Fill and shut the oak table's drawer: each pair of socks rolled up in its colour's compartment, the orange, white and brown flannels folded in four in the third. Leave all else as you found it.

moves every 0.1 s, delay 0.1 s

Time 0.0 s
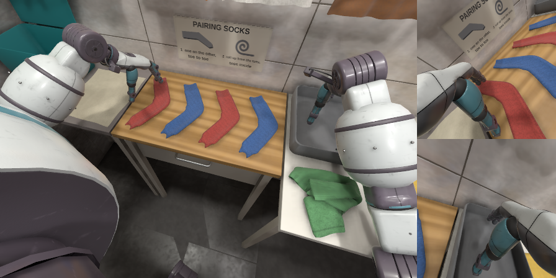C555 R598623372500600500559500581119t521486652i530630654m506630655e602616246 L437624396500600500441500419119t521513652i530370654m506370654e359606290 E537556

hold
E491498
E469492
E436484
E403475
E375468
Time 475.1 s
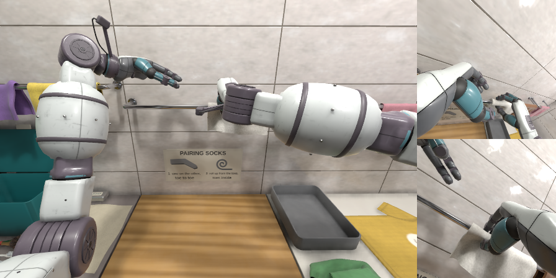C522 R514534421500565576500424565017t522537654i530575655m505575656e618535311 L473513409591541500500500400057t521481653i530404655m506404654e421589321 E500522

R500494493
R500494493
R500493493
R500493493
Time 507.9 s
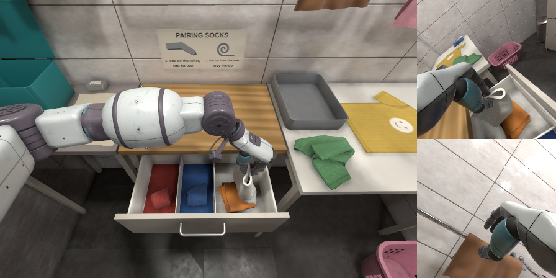C552 R580514416499565576500424565052t521522653i530594655m506594655e658530276 L532635325500600500400500508000t524457654i529435655m506438654e394580316 E500552

L490509500
L490509500
L490510500e491499495
L490509500
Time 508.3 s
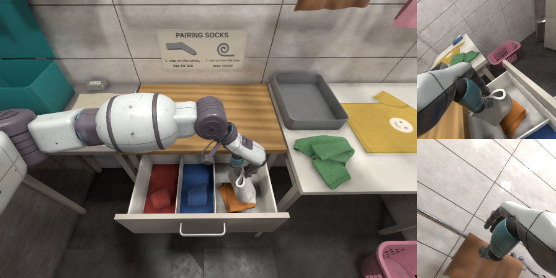C552 R580514416499565576500424565052t521522653i530594655m506594655e658530276 L528639325500600500400500508000t524457654i529435655m506438654e390580313 E500552

L492507500
L494505500
L497503500
hold
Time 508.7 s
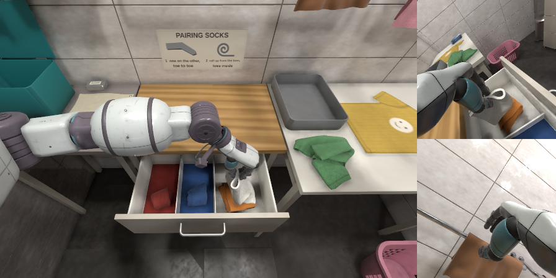C552 R580514416499565576500424565052t521522653i530594655m506594655e658530276 L525642325500600500400500508000t524457654i529435655m506438654e388581311 E500552

hold
hold
hold
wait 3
L498499500
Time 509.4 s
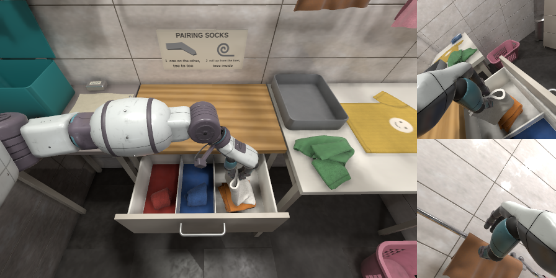C552 R580514416499565576500424565052t521522653i530594655m506594655e658530276 L525642325500600500400500508000t524457654i529435655m506438654e388581311 E500552

L496498500
L493497499
L492497499
L491497499
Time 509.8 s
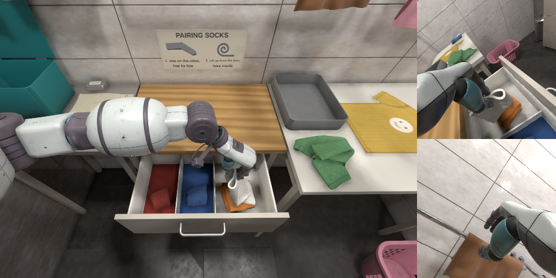C552 R580514416499565576500424565052t521522653i530594655m506594655e658530276 L522641325500600500400500508000t524457654i529435655m506438654e385580310 E500552

L490497499
L490496499500499500500
L491496499
L491496499
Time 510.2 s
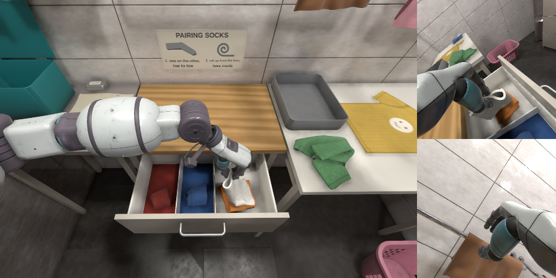C552 R580514416499565576500424565052t521522653i530594655m506594655e658530276 L519640325500600500400500507000t524457654i529435655m506438654e381579308 E500552

L491497499
L492497499
L494498500
L497499500
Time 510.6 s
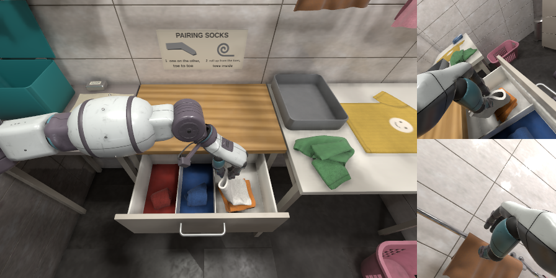C552 R580514416499565576500424565052t521522653i530594655m506594655e658530276 L515638324500600500400500507000t524457654i529435655m506438654e378578307 E500552

hold
hold
hold
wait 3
L502498500
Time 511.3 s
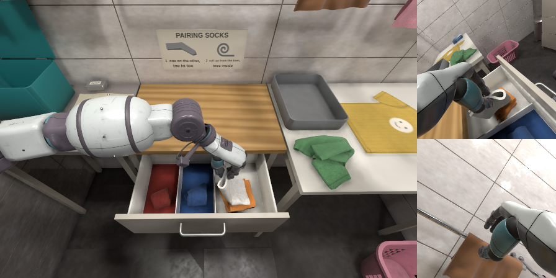C552 R580514416499565576500424565052t521522653i530594655m506594655e658530276 L515638324500600500400500507000t524457654i529435655m506438654e378578306 E500552

L504495500
L507491500
L510488499500501500500
L511487499
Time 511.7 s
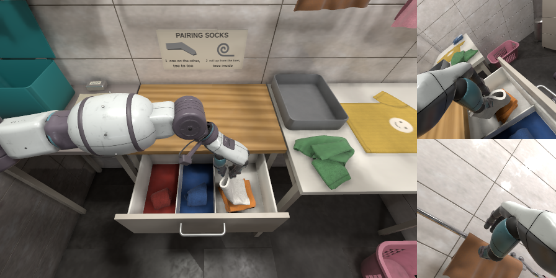C552 R580514416499565576500424565052t521522653i530594655m506594655e658530276 L518635324500600500400500508000t524457654i529435655m506438654e381577308 E500552

L511487500500501500500
L511487500500502500500e510492510
L511488499
L512489499500502500500
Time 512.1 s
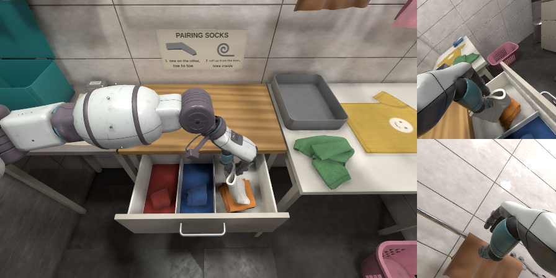C552 R580514416499565576500424565052t521522653i530594655m506594655e658530276 L522630324500600500400500510000t524457654i529435655m506438654e385575312 E500552

L512491499
L514492500500502500500
L515493499500502500500
L515494499500502500500
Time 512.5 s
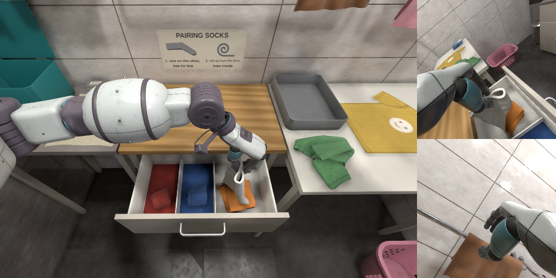C552 R580514416499565576500424565052t521522653i530594655m506594655e658530276 L528626324500600500401500512000t524457654i529435655m506438654e390574316 E500552

L515494499500502500500
L515494499500502500500
L515494499500502500500
L515496499500502500500
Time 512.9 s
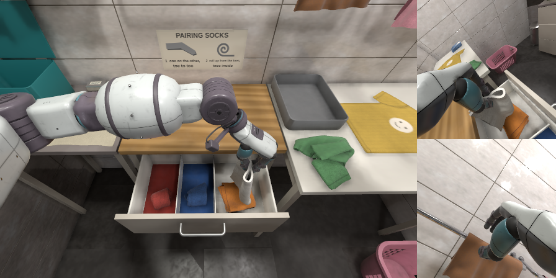C552 R580514416499565576500424565052t521522653i530594655m506594655e658530276 L534624323500600500401500515000t524457654i529435655m506438654e396574319 E500552

L515498500500502500500
L515500499500502500500e515498508
L515501499500502500500
L513502499
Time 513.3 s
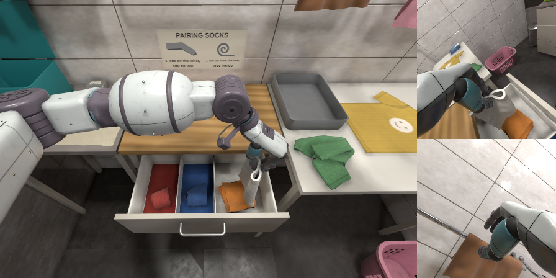C552 R580514416499565576500424565052t521522653i530594655m506594655e658530276 L541624323499600500402500518000t524457654i529435655m506438654e403573323 E500552

L509502499
L505501499
hold
hold
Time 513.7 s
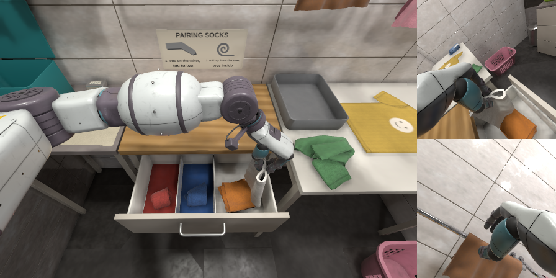C552 R580514416499565576500424565052t521522653i530594655m506594655e658530276 L543624323500600500402500518000t525457654i529435655m506438654e406574323 E500552

hold
hold
hold
hold
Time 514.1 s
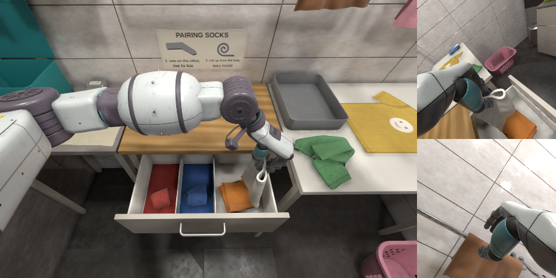C552 R580514416499565576500424565052t521522653i530594655m506594655e658530276 L543624323500600500402500518000t525457654i529435655m506438654e405574323 E500552

hold
L499502500500501500500
L499505500
L498508500
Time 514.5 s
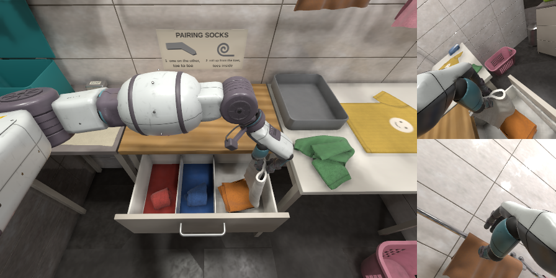C552 R580514416499565576500424565052t521522653i530594655m506594655e658530276 L543625322500600500402500519000t525457654i529435655m506438654e405574323 E500552

L497509500
L495508501
L493506501
L491504501
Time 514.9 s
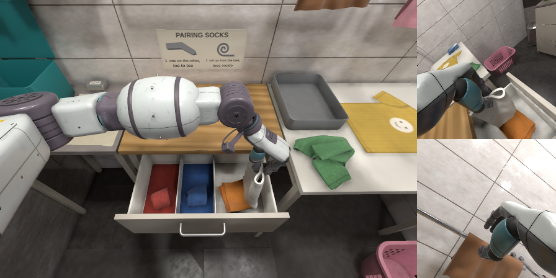C552 R580514416499565576500424565052t521522653i530594655m506594655e658530276 L541629323500600500402500519000t525457654i529435655m506438654e403576322 E500552

L490503500
L490503501
L489503501
L489504501
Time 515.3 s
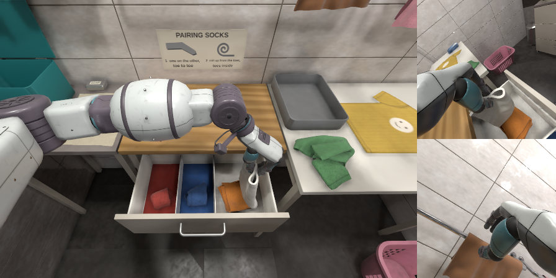C552 R580514416499565576500424565052t521522653i530594655m506594655e658530276 L537630323500600500402500519000t525457654i529435655m506438654e399576320 E500552

L490504501
L490504501
L490504501
L490505501e490498496
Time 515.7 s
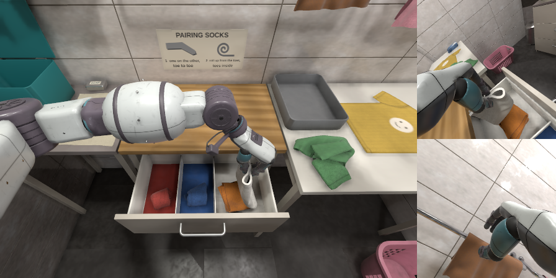C552 R580514416499565576500424565052t521522653i530594655m506594655e658530276 L532631323500600500402500519000t525457654i529435655m506438654e395577318 E500552

L490505501
L490505501
L491506500
L491506501
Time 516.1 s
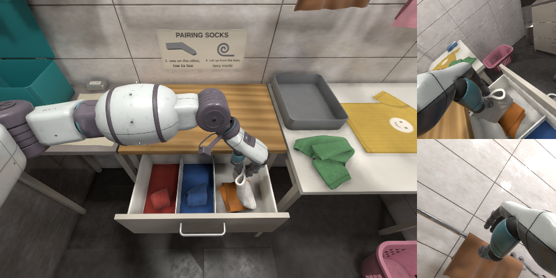C552 R580514416499565576500424565052t521522653i530594655m506594655e658530276 L528634324500600500402500519000t525457654i529435655m506438654e392577316 E500552

L490505501
L490506501
L491506501
L492507501
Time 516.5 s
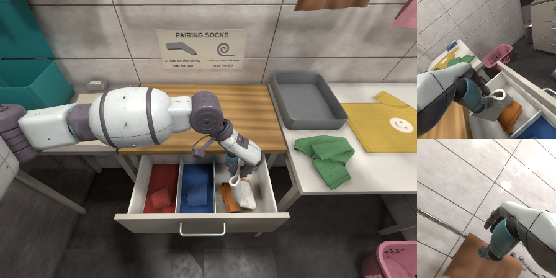C552 R580514416499565576500424565052t521522653i530594655m506594655e658530276 L524636324500600500402500519000t525457654i529435655m506438654e388577313 E500552

L492506501
L493506501
L495504501
L497502500
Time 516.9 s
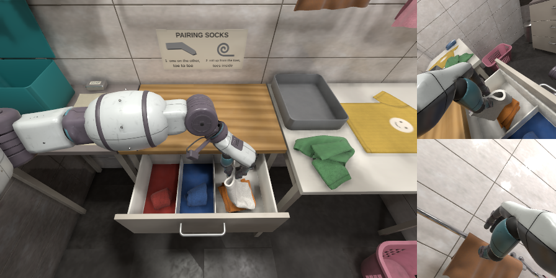C552 R580514416499565576500424565052t521522653i530594655m506594655e658530276 L522639325500600500402500519000t525457654i529435655m506438654e386578311 E500552

hold
hold
hold
L501497500500498500500
L501494500500497500500
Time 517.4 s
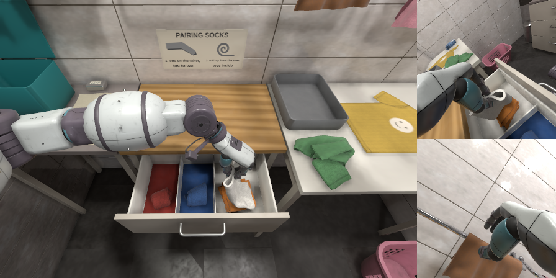C552 R580514416499565576500424565052t521522653i530594655m506594655e658530276 L521638325500600500402500518000t525457654i529435655m506438654e385578311 E500552

L501490500500496500500
L502488500500495500500
L502487499500494500500e498493501
L502487499500493500500e497492501
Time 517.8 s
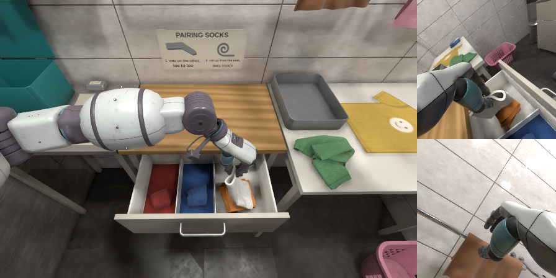C552 R580514416499565576500424565052t521522653i530594655m506594655e658530276 L522634324500600499401500511000t524457654i529435655m506438654e385576312 E500552

L501486499501493500500
L500487499500493500500
L499487499500492500500
L498487500500492500500
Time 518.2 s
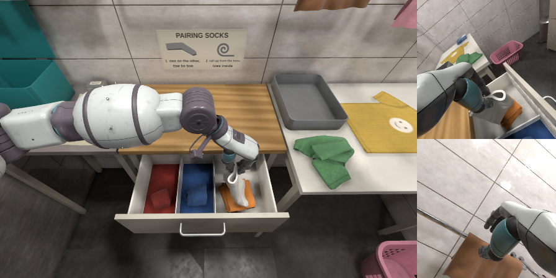C552 R580515416499565576500424565052t521522653i530594655m506594655e658530276 L522628324500600500400500500000t524457654i529435655m506438654e384574312 E500552

L496487499500492500500
L496488499500492500500
L496490499500493500500
L497492499500495500500
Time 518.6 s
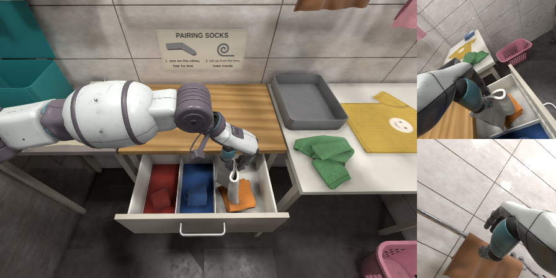C552 R580514416499565576500424565052t521522653i530594655m506594655e658530276 L521623324500600500401500488000t524457654i529435655m506438654e381573311 E500552

L499496500500497500500
hold
hold
hold
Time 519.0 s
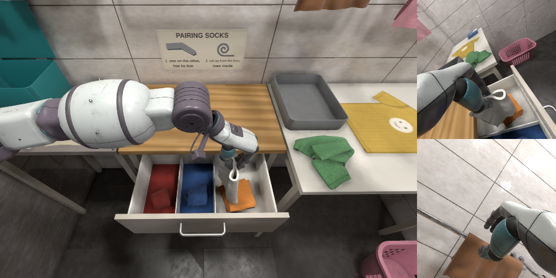C552 R580514416499565576500424565052t521522653i530594655m506594655e658530276 L520622324500600500401500486000t524457654i529435655m506438654e381573310 E500552

hold
hold
hold
hold
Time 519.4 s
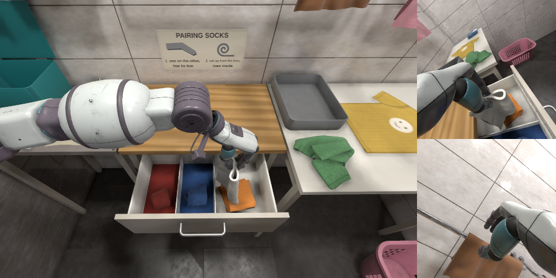C552 R580514416499565576500424565052t521522653i530594655m506594655e658530276 L520622324500600500401500486000t524457654i529435655m506438654e381573311 E500552

hold
hold
hold
hold
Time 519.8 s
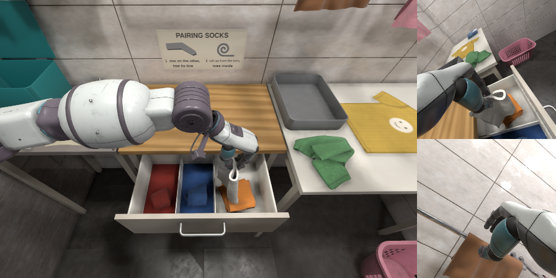C552 R580514416499565576500424565052t521522653i530594655m506594655e658530276 L520622324500600500401500486000t524457654i529435655m506438654e381573311 E500552

hold
hold
hold
hold
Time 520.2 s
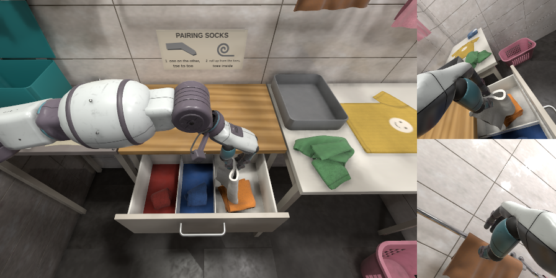C552 R580514416499565576500424565052t521522653i530594655m506594655e658530276 L520622324500600500401500486000t524457654i529435655m506438654e381573311 E500552

hold
hold
hold
L499501500500502500500
L498501500500504500500
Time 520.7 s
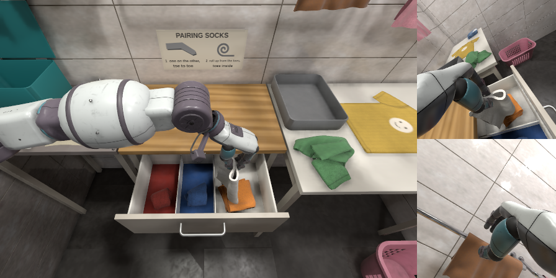C552 R580514416499565576500424565052t521522653i530594655m506594655e658530276 L520622324500600500401500487000t524457654i529435655m506438654e381573310 E500552

L497502500500506500500
L496502500500508500500
L495503500500509500500e497494501
L495503501500509500500
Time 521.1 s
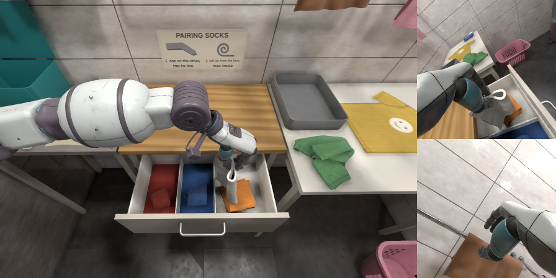C552 R580514416499565576500424565052t521522653i530594655m506594655e658530276 L519623324500600500400500496000t524457654i529435655m506438654e380571310 E500552

L496504501500509500500
L498505500500507500500
L499508500500504500500
L500509500
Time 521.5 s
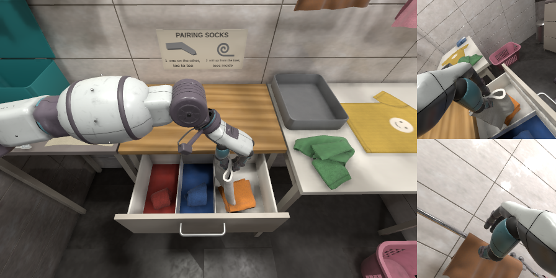C552 R580514416499565576500424565052t521522653i530594655m506594655e658530276 L517625324500600500400500507000t524457654i529435655m506438654e380571310 E500552

L502509500
L505507500
L508506500
L510505501
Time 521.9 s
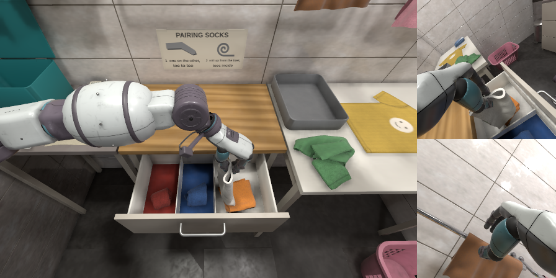C552 R580514416499565576500424565052t521522653i530594655m506594655e658530276 L519628324500600500400500508000t524457654i529435655m506438654e382573311 E500552

L511504501
L511503501500499500500
L511504501
L510505501500499500500
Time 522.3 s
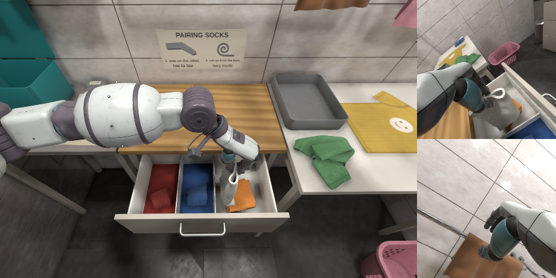C552 R580514416499565576500424565052t521522653i530594655m506594655e658530276 L523630324500600500400500507000t524457654i529435655m506438654e386575313 E500552

L510505501
L510505502500499500500
L510506502501498500500
L510507501e508502504
